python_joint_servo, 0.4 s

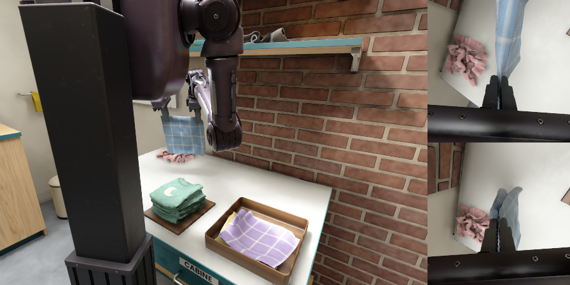R joints 8 4 -25 114 -4 -100 -60, 490 -76 305, 34 2 -94, -94 0 -34, 3. L joints 94 33 -108 111 -62 -20 73, 490 77 303, 34 -10 -93, -94 1 -34, 3. Torso joints 942. Base. Camera -483 -302 530, 94 15 -32, 16 -99 1
right.servo_j([0.132, 0.072, -0.439, 1.988, -0.074, -1.753, -1.052])
right.gripper.move(0.003)
left.servo_j([1.643, 0.582, -1.893, 1.931, -1.089, -0.358, 1.269])
left.gripper.move(0.003)
torso.move(0.942)
base.move(0.000, 0.000, 0.000)

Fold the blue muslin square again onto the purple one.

right.servo_j([0.068, 0.086, -0.397, 2.066, -0.077, -1.749, -1.082])
right.gripper.move(0.004)
left.servo_j([1.651, 0.529, -1.882, 1.961, -1.137, -0.386, 1.352])
base.move(-0.066, -0.102, -0.170)
